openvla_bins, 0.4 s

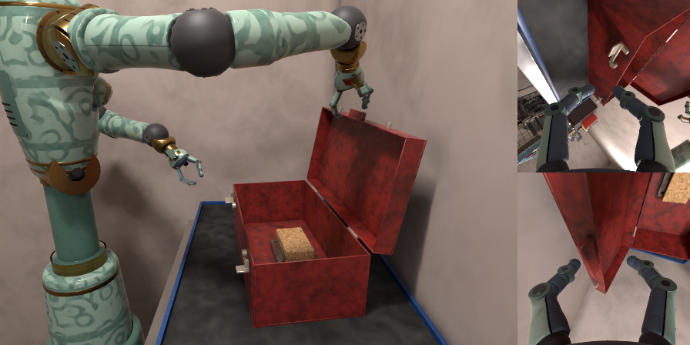R 185 -124 694, 25 66 71, -92 38 -3, 44, tips 0 -28 96, 0 27 97. L -162 14 910, 69 67 -27, 69 -72 -2, 16, tips 0 14 97, 0 -14 97. Camera 431, 0 -95 -30

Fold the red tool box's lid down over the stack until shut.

121 138 135 128 129 125 135 128 128 128 128 128 128 134 154 128 106 115 108 0 128 120 125 128 139 123
